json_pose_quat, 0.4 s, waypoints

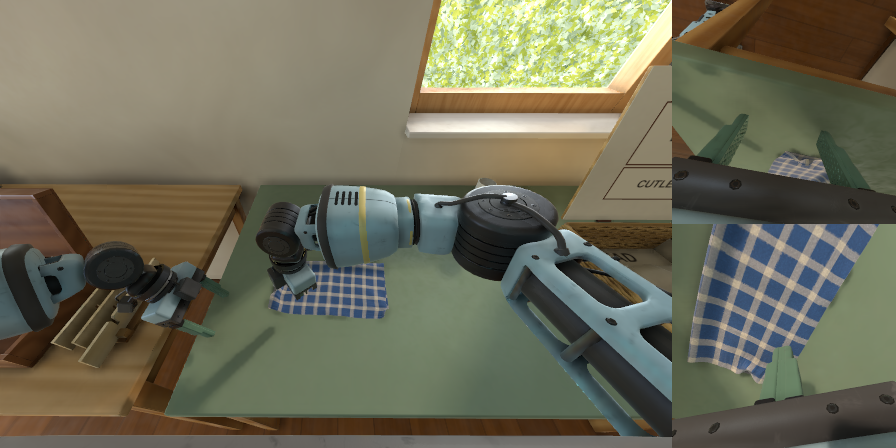R 448 88 52, 0 0 -100, -81 -59 0, 0. L 409 271 34, 0 -48 -88, 100 1 0, 80. Base. Head 0 45. Camera 190 0 528, 71 0 -70, 0 -100 0
{"right": {"position": [0.448, 0.088, 0.052], "rotation": [0.002, 0.892, -0.453, 0.000], "gripper": 0.000}, "left": {"position": [0.409, 0.271, 0.034], "rotation": [0.174, 0.683, 0.688, -0.173], "gripper": 0.080}, "base": [0.000, 0.000, 0.000], "head": [0.001, 0.779]}

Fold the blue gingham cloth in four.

{"right": {"position": [0.452, -0.027, 0.052], "rotation": [0.003, 0.762, -0.648, -0.001]}, "left": {"position": [0.409, 0.272, 0.034]}, "head": [0.004, 0.778]}
